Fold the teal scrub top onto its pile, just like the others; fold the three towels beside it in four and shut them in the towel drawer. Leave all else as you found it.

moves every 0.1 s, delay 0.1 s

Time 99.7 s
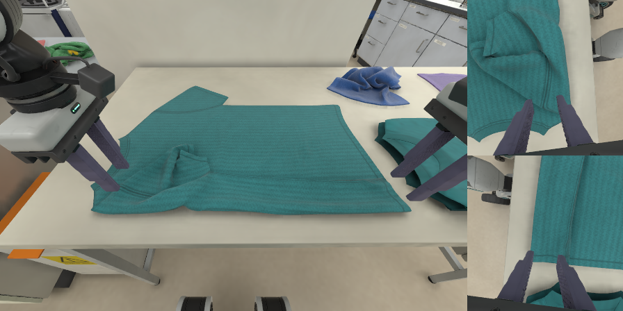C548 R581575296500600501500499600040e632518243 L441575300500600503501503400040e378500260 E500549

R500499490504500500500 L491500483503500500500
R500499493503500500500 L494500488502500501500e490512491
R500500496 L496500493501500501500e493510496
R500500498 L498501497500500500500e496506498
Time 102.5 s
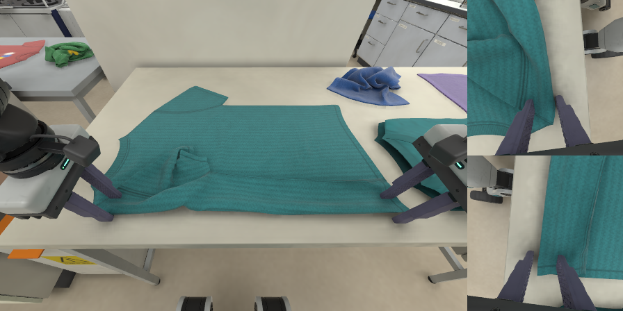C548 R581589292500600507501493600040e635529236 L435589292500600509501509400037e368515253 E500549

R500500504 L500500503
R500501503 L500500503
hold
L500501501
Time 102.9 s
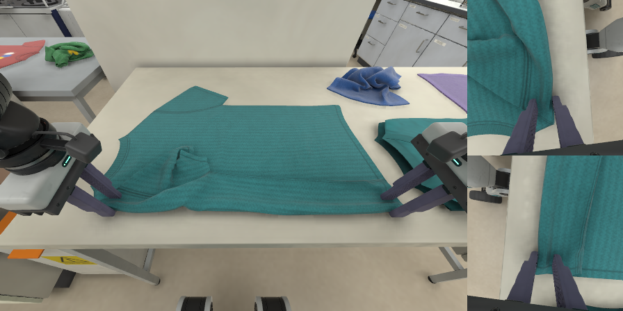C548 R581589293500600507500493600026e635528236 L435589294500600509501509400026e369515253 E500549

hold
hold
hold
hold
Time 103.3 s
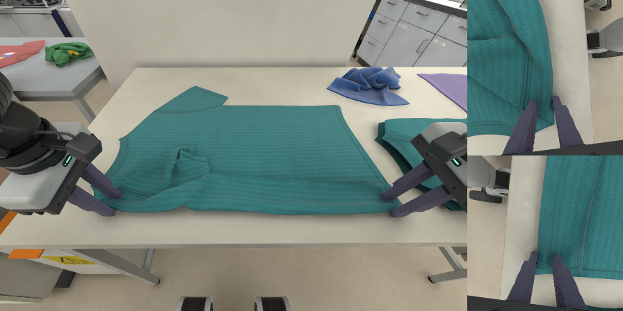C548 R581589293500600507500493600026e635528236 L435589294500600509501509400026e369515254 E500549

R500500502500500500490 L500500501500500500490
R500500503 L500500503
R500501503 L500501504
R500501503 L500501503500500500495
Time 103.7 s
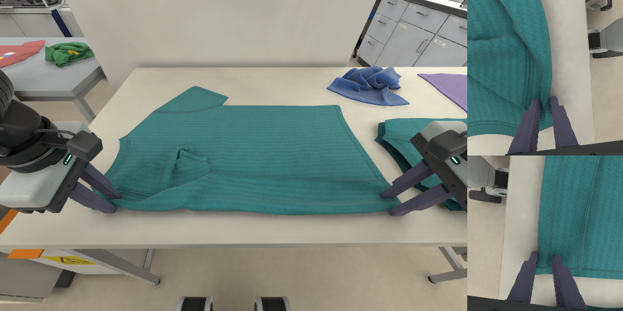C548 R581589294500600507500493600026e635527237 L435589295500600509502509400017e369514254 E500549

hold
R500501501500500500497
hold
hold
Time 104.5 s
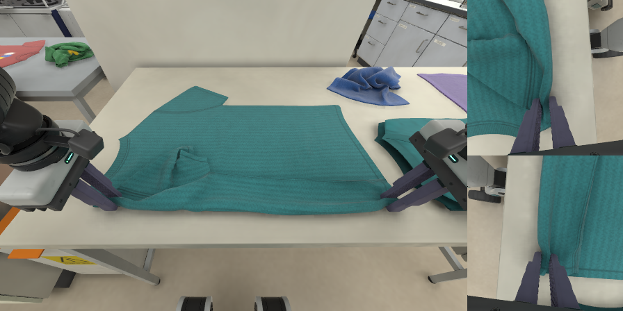C548 R581589295500600507500493600007e635527238 L435589295500600509502509400015e369514254 E500549

R500501503 L500500504500500500493
R500501503 L500501503
hold
hold
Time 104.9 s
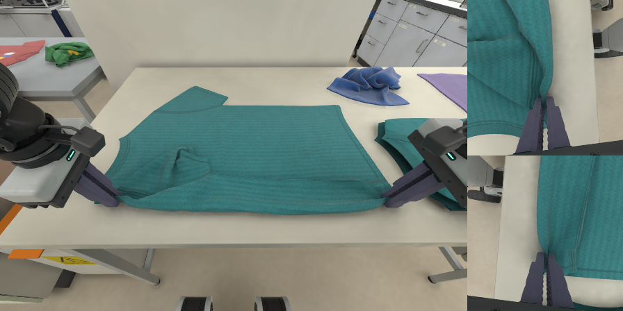C548 R581589295500600507500493600006e635526238 L435589296500600509502509400007e369514255 E500549

hold
hold
R500500500 L500500501
R500499500 L500499500
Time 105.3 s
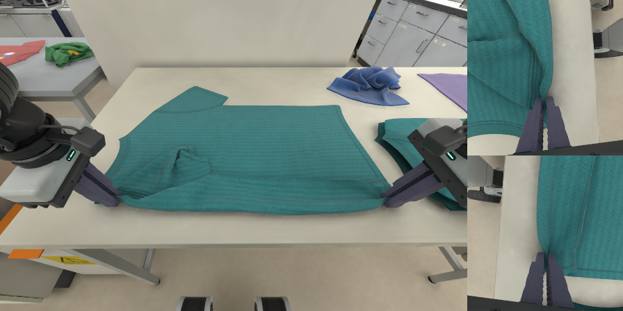C548 R581589295500600507500493600006e635526238 L435589296500600509502509400007e369514255 E500549

R500497499 L500497499499500500500
R500494498 L499495498
R500492498500500500495 L499493498
R500491497 L500491497499500500495
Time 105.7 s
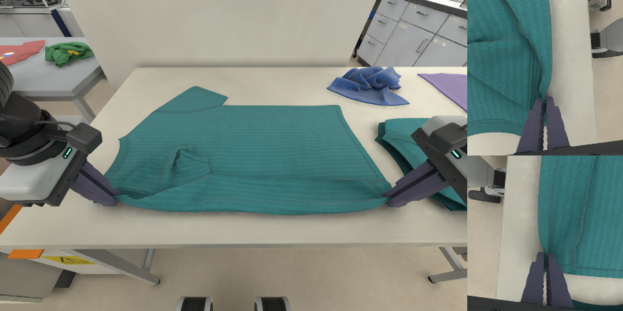C548 R581586295500600507500493600005e635526238 L435587295500600508501508400006e369514254 E500549

R501491496 L500490496
R501490495499500500500 L499490496
R501488494 L499489494499500500500
R500488494 L499488493
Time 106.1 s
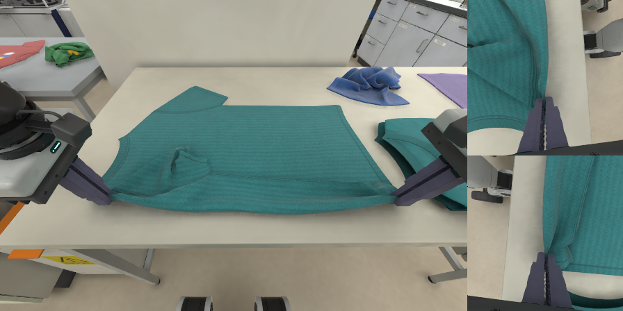C548 R581583293500600506500494600004e635526237 L435583294500600507501507400004e369513253 E500549

R501488493499500500500 L499487493499500500500
R501488493 L499487492498500500500
R501488493499500500500 L499488492
R500488492 L498488491
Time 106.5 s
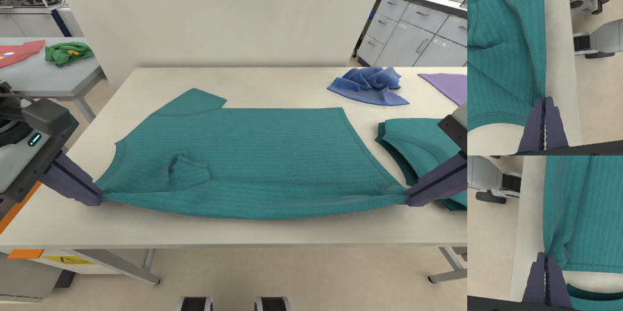C548 R581577290500600506500494600004e635526236 L434577291500600505502505400004e368513251 E500549

R500489492499500500500 L499488490498500500500
R501490491498499500500 L499488490
R501490491 L499488490
R501490490499500500500 L499489489499500500500e500495493
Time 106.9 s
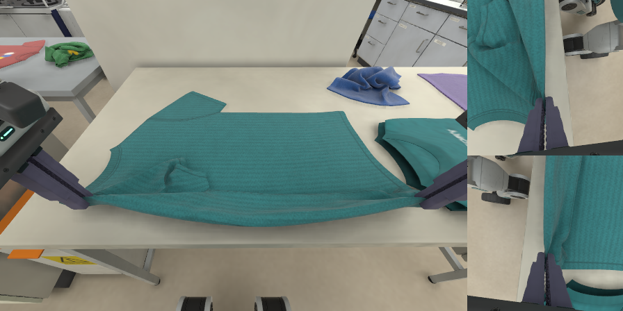C548 R581572286499600504500496600004e635526235 L434572286500600503502503400004e368512249 E500549

R501491490498500499500 L499489488498500501500
R501492491 L499489489
R500492492 L499490490499500500500
R500492492499500500500 L498491490
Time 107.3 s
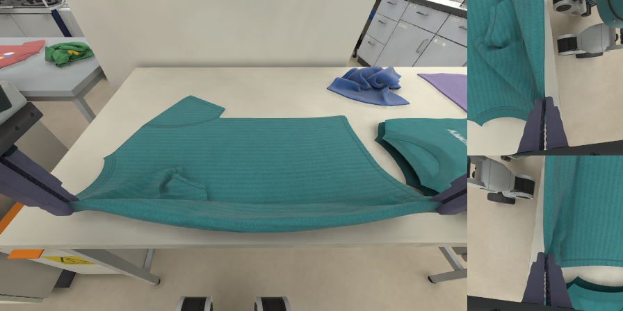C548 R582568282500600502500498600004e635526234 L433567281500600502501502400004e368510246 E500549

R500493492 L499492490499500500500
R501494492499499500500 L499493491498500500500
R501495493499499500500 L499493492
R500495494 L499494493
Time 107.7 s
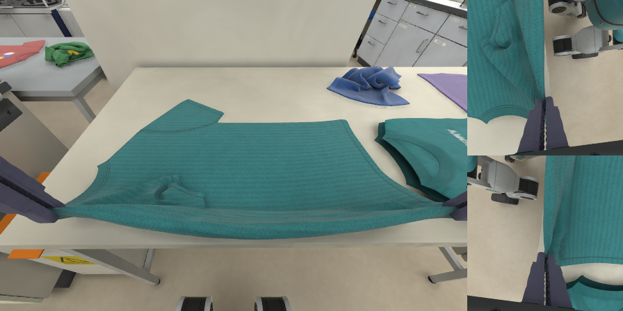C548 R582565279500600501499499600004e635526233 L433564277500600500501500400004e367511244 E500549

R500496495499500500500 L500496494
R500497496 L500496495
L500497496
R500499498
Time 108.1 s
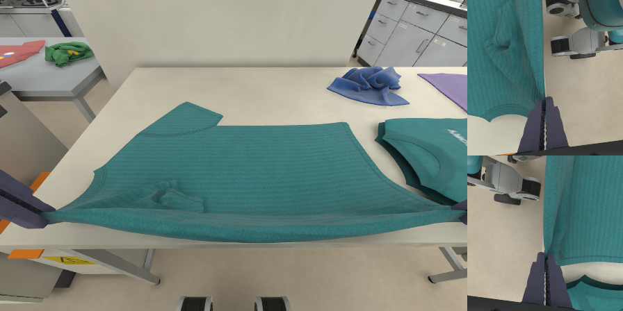C548 R582564277500600500499500600004e635527233 L433562275500600500501500400004e367511243 E500549

hold
hold
hold
hold
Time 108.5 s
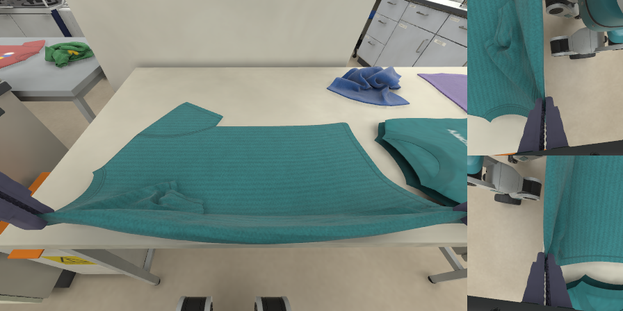C548 R582564276500600500499500600004e635527233 L433562275500600500502500400004e367511243 E500549

R500498500 L500497500
R500492500e500492500 L500491500e500491499
R500484500e500484500 L500484499e500483499
R500477500e500479501 L500478499e500479500
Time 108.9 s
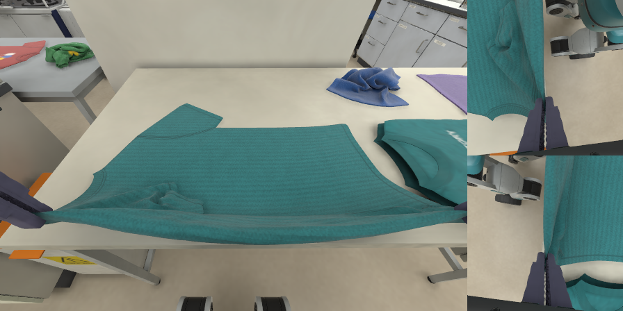C548 R582563276500600500499500600004e635527233 L433561275500600500502500400004e367511243 E500549

R500474500e500478501 L500475500e501478500
R500479500e500480501 L499478500e500480500
R501481500e500481500 L499480500e500480500
R500480500e500480499 L500480500e500480500
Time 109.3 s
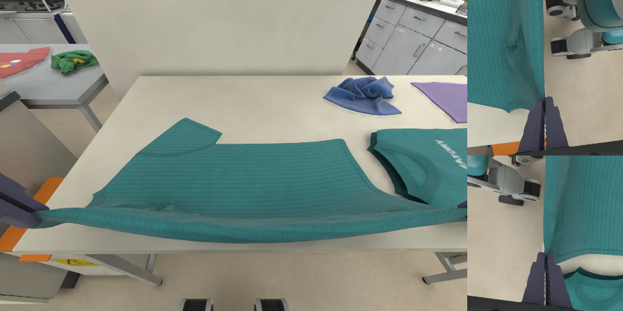C548 R582562276500600500499500600004e635527233 L433560274500600500501500400004e367511243 E500549

R500481500e500481500 L500481500e500481501
R500480500e500480500 L500480500e500480501
R500480500e500479499 L500480500e500479500
R500484500e500481499 L500484500e500480500
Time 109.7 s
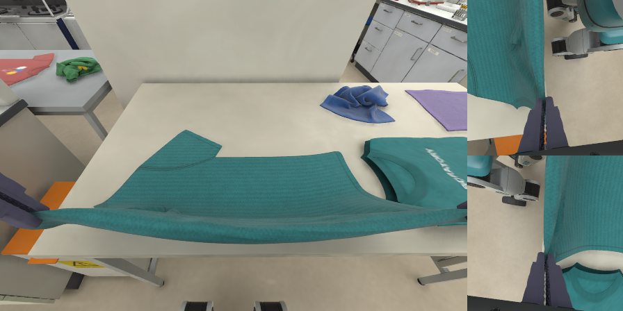C548 R582562276500600500499500600004e635526233 L433560274500600500502500400004e367510243 E500549

R500491500e501488498 L500491500e499487500
hold
hold
hold
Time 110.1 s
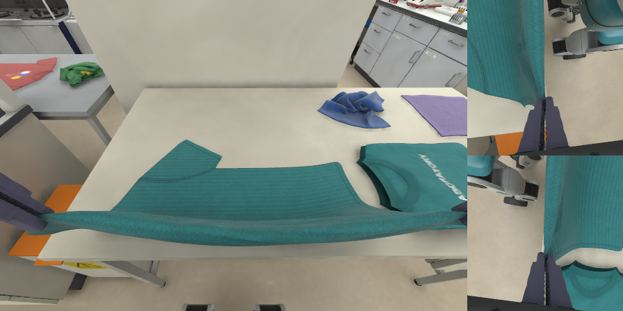C548 R582564276500600500499500600004e635527233 L433562274500600500501500400004e367511243 E500549

hold
hold
hold
hold
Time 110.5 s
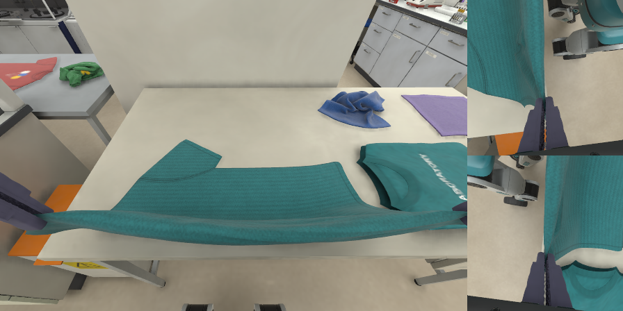C548 R582564276500600500499500600004e635527233 L433562274500600500502500400004e367511243 E500549

hold
hold
hold
R500497500 L500497500
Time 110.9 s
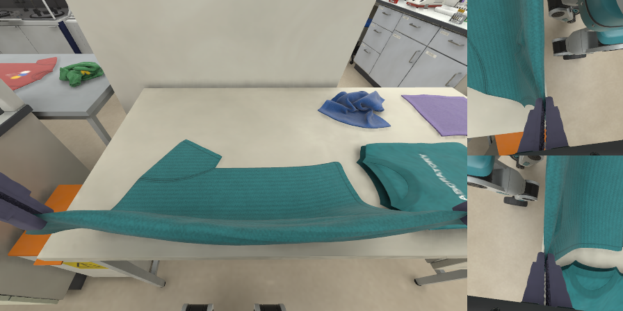C548 R582564276500600500499500600004e635527233 L433561274500600500502500400004e367511243 E500549

R500491500e500492500 L500491500e500491500
R500484500e500484500 L500484500e500482500
R500477500e500478500 L500477500e500477500
R500473500e500476501 L500473499e501477500
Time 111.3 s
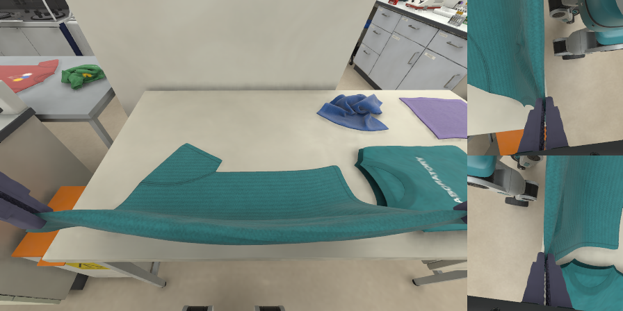C548 R582563276500600500499500600004e635528233 L433561275500600500502500400004e367512243 E500549

R500476500e500478500 L500476500e501479500
R500481500e500481500 L500481500e500481500
R500482500e500482500 L500482500e500481500
R501482500e500482499 L500482500e500481500
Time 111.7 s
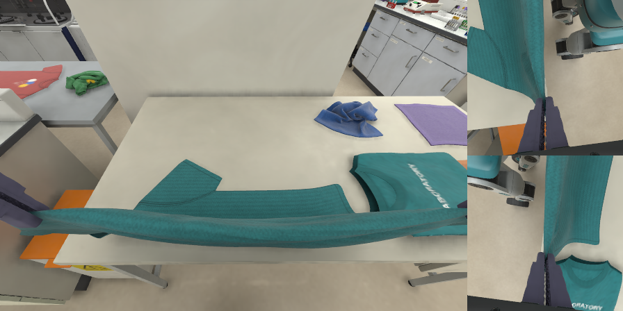C548 R582562276500600500499500600004e635527233 L433560274500600500501500400004e367511243 E500549

R501482500e500482499 L500482500e500482500
R500485500e500483499 L500484500e499483500
R500491500e501488499 L499491500e499487500
hold
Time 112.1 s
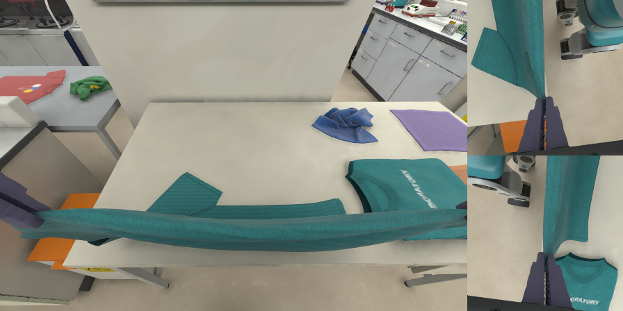C548 R582564276500600500499500600004e635527233 L433561275500600500502500400004e367511243 E500549

hold
hold
R500499500
hold
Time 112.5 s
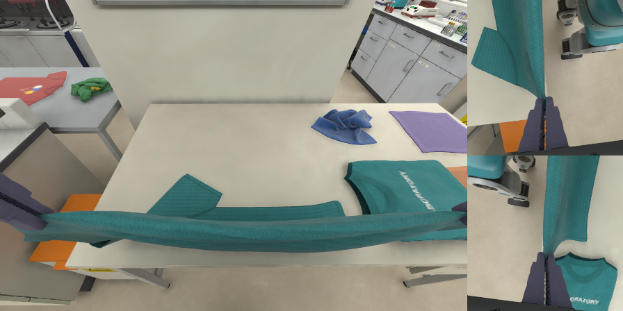C548 R582564276500600500499500600004e635527233 L433562274500600500502500400004e367511243 E500549

hold
hold
hold
hold
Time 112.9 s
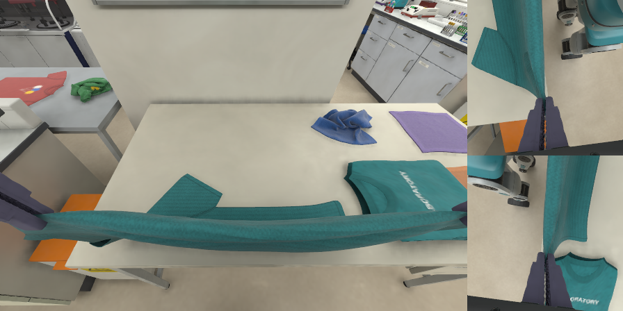C548 R582564276500600500499500600004e635527233 L433562274500600500501500400004e367511243 E500549

hold
hold
hold
R500501501 L500501501499500500500
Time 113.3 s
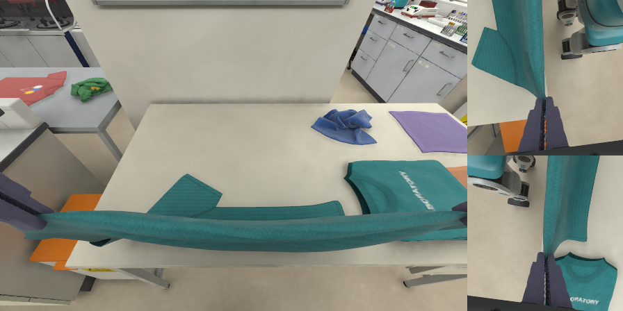C548 R582564276500600500499500600004e635527233 L433562274500600500502500400004e367511243 E500549

R500502503499500500500 L500502503
R500504506498500500500 L500504506499500500500
R500506508498500500500 L500507508498500500500
R500508510498500500500 L500509510497500500500
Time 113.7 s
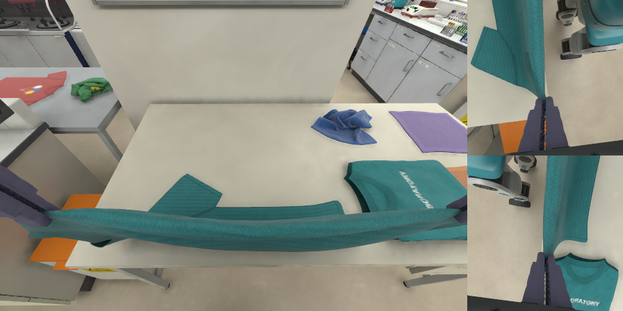C548 R582566279500600498499502600004e635526235 L433564277500600498502498400004e367511245 E500549

R500509512497500500500 L500510512497500500500
R500511514496500500500 L500511514497500500500
R499511515497500500500 L500512515497500500500
R499512516497500500500 L500513516496500500500
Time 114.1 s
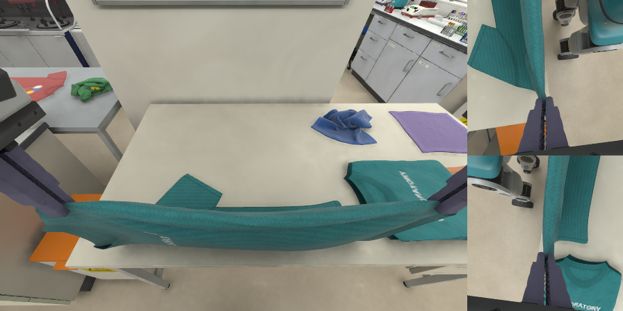C548 R582571284500600492498508600004e634523239 L433569282500600492502492400004e369510249 E500549

R500512517496500500500 L499513517496500500500
R500513517496500500500e494489514 L499513517497500500500
R500513517496500500500 L499513517497500500500
R500511516497500500500 L500512516496500500500e507497514
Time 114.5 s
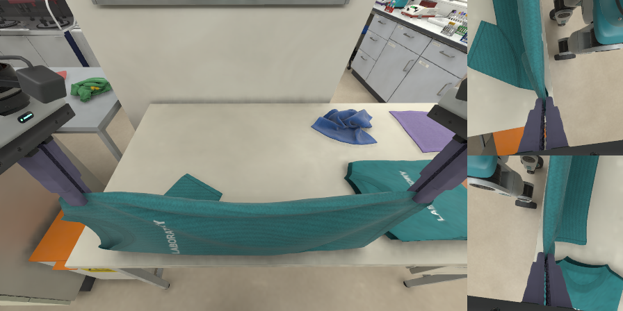C548 R582575291500599487499513599004e632520244 L432574289500599487502487401004e371510254 E500549

R500511516497500500500 L500512516496500500500e507496513
R500511516497500500500 L500512516497500500500e507498513
R499511515497500500500 L500511516497500500500e507499513
R499511515497500499500 L500511515497500500500
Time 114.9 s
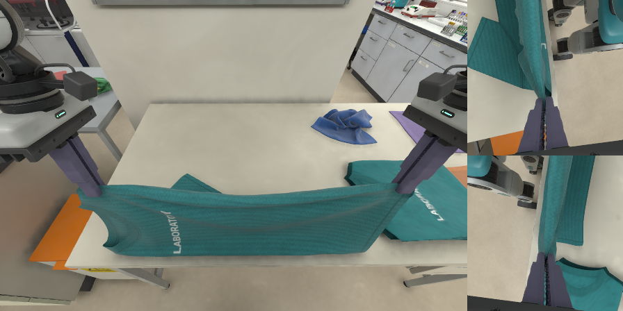C548 R581580298500598481499519598004e629516251 L432579296500598481502481402004e374509260 E500549

R500512515497500500500 L500511515498500500500
R500512515497500500500 L499511516498500500500
R500512515498500500500 L500512516497500499500
R499512517498500500500 L500513516
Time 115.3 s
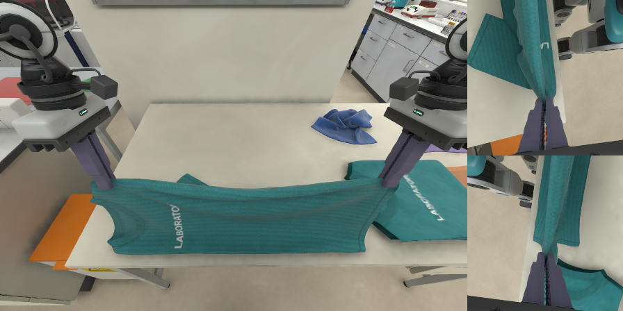C548 R581586306500597476499524597004e625515261 L432585304501597476501476403004e378510268 E500549

R499513517498500500500 L500513516498500500500
R500514517498500500500 L499514517
R500516518 L499515519498500500500
R500517520499500500500 L500517520
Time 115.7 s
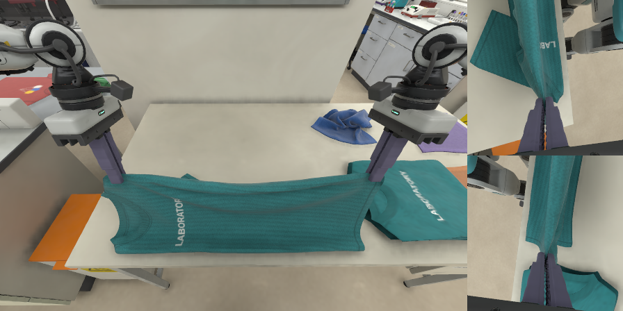C548 R581593313500596473499527596004e620516268 L432591311501596473501473404004e383512275 E500549

R500518521 L500519520499500500500
R499519521499500500500 L500520521499500500500e514507517
R500520522499500499500 L500520522499500500500e516507518
R500520523499500499500 L500521523
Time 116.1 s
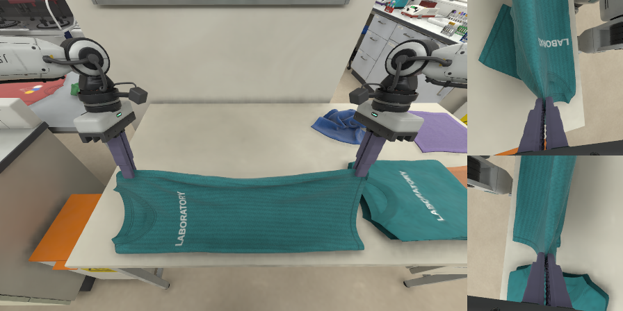C548 R581600321500596471499529596004e616518275 L432599319501596471501471404004e387515280 E500549

R500521522499500500500 L499522522499500500500
R499520521 L499522521
R500519520 L500521521
R500518519 L500519519
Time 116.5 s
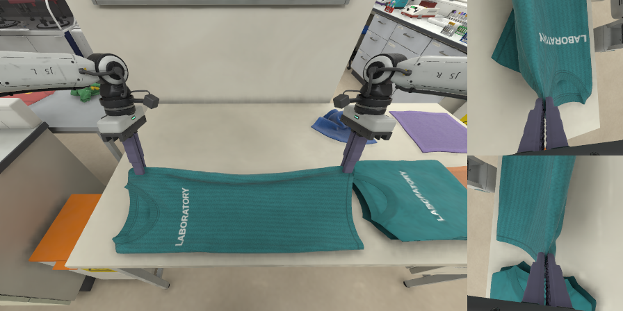C548 R581609331500595469499531595004e608523283 L432608329501595469501469405004e394520288 E500549

R500517517500500500500 L499517517
R500514514 L499515515500500500500
R500511512 L500512512
R500508509 L500508508
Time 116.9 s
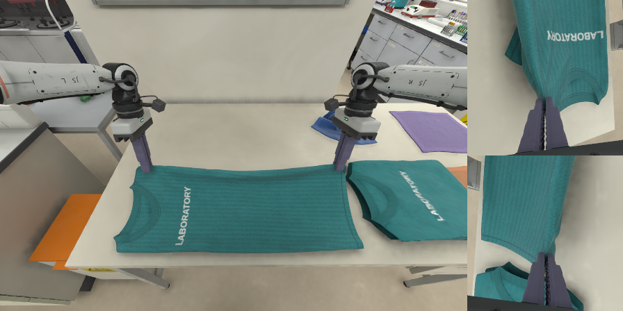C548 R581616338500595469499531595004e602529289 L432616336501595469501469405004e400526293 E500549

R500504505 L500505505
R500502502
L500500501
hold
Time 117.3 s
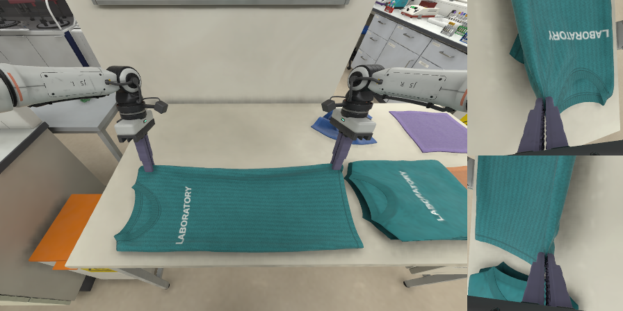C548 R581618340500595469499531595004e599531291 L432618338501595469501469405004e402528294 E500549

hold
hold
hold
hold
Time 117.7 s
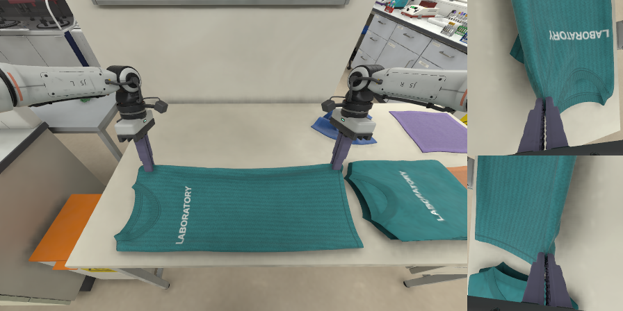C548 R581618340500595469499531595004e599531291 L432617338501595469501469405004e402528294 E500549

hold
hold
hold
hold
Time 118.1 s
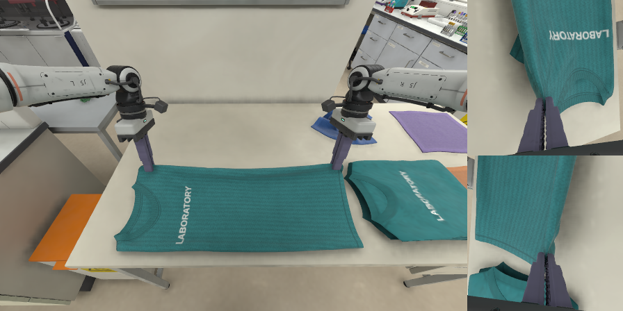C548 R581618340500595469499531595004e599531291 L432617338501595469501469405004e402528294 E500549

hold
R500501501 L500501501
R500502502 L500502502
R500504504 L500504504
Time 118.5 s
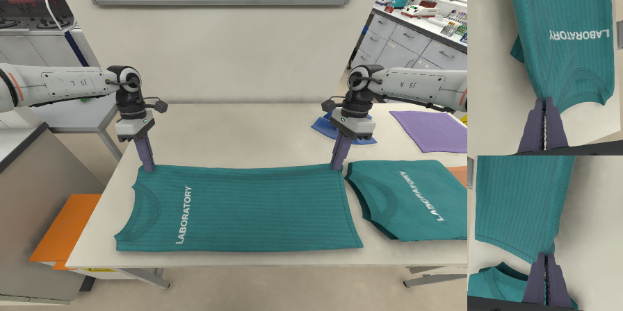C548 R581618340500595469499531595004e599531291 L432618338501595469501469405004e402529294 E500549

R500505505 L500505505
R499507506501500500500 L500507506501500500500
R500508508502500499500 L500508508
R500509509502499499500 L500509509501500501500
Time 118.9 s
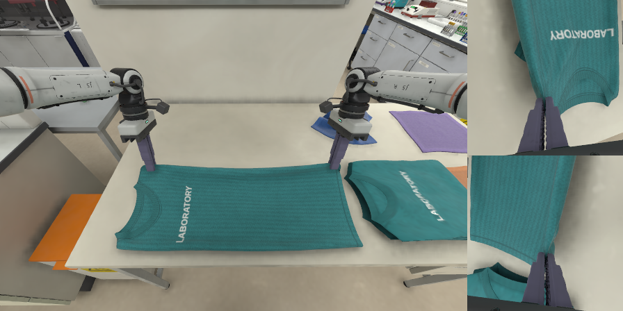C548 R581621343500596471499529596004e596533293 L432621341501595470501470405004e405531296 E500549

R500510510502499500500 L500510509501500501500
R500511510502500500500 L500510510502500500500
R500510510502500500500 L500510510
R499510510502500500500 L500510510501500500500
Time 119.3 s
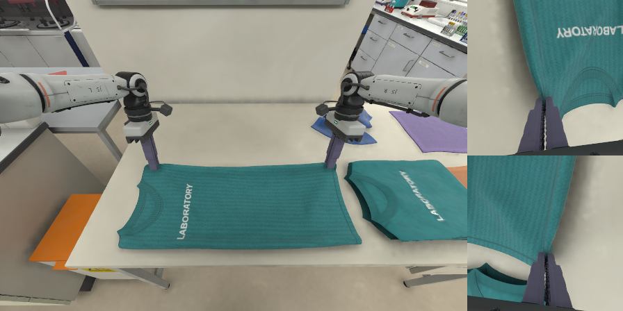C548 R580625347500596473498527596004e594536295 L432624345501596472502472404004e408534297 E500549

R500510510502500500500 L500510510501500500500
R500510510502500500500 L500509509502500500500
R500509509502500500500 L500508509
R499507507502500500500 L501507508
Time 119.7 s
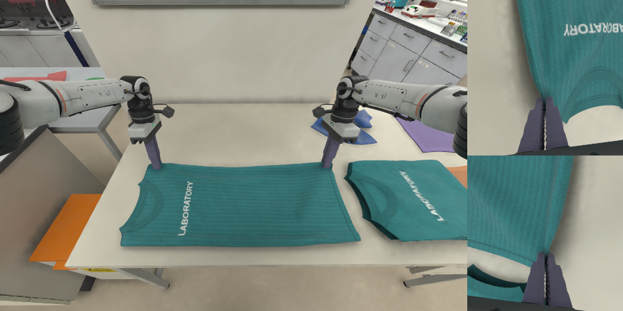C548 R580630352500597476498524597004e589541297 L432629350501596474502474404004e413539299 E500549

R500506506 L500506506
R500504505501500500500 L500504504
R499503503 L500503503501500500500
R500501501
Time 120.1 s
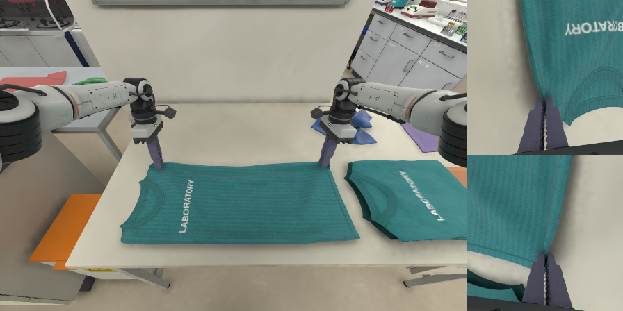C548 R580631353500597477498523597004e587543297 L432631351501596474502474404004e416541300 E500549

hold
hold
hold
hold
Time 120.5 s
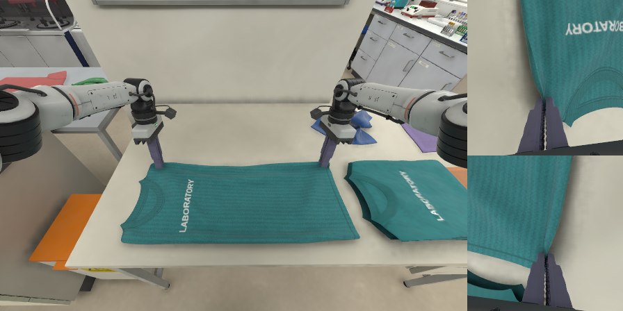C548 R580632354500597477498523597004e586543298 L432631352501597474502474403004e416541300 E500549

hold
hold
hold
hold
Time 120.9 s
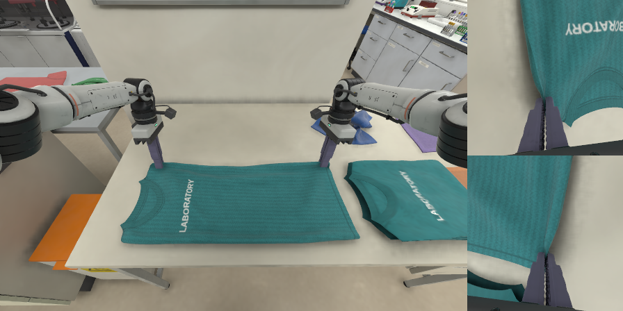C548 R580632354500597477498523597004e586543298 L432631352501597474502474403004e416541300 E500549

R500501501 L500500501
R500502502 L500501503
R500503504501500500500 L500503504501500500500
R500503505502500500500 L500504506503500501500
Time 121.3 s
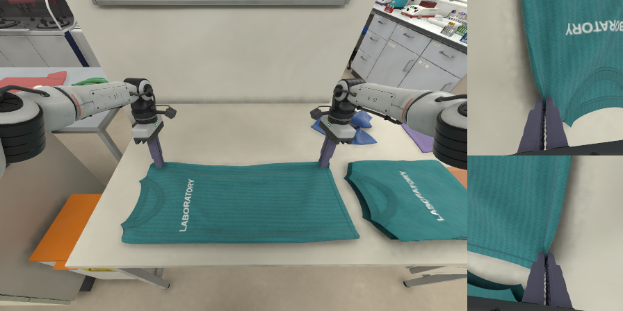C548 R580632354500597477498523597004e585544298 L432631353501597474501474403004e417542300 E500549

R500503505502500500500 L500504506503500501500
R500503505502500500500 L500503506502500500500
R500503504 L500503505502500500500
R500502503 L500502504
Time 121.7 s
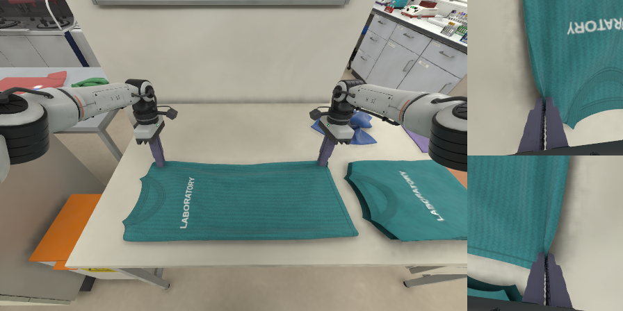C548 R580633356500598480498520598004e585544298 L432633355500598478502478402004e417542300 E500549

L500501502501500500500
hold
hold
hold
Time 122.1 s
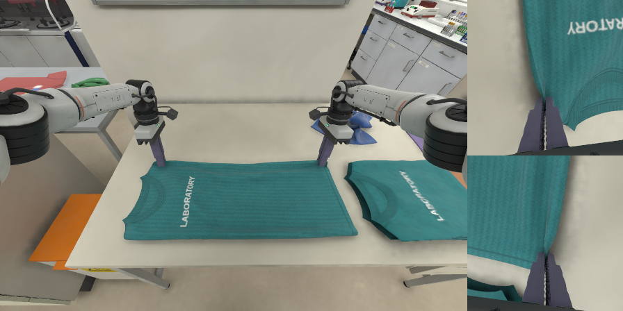C548 R580634357500598480498520598004e583545298 L432633356500598479501479402004e417543300 E500549

hold
hold
R500501500500500500518 L499500500500500500518
hold
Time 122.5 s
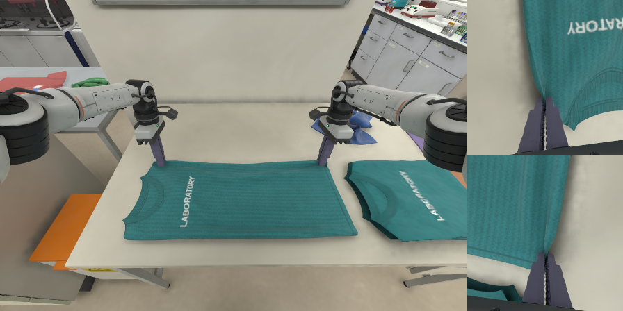C548 R580634357500598480498520598004e583545298 L432633356500598479502479402004e417543300 E500549

L500500500
hold
hold
hold
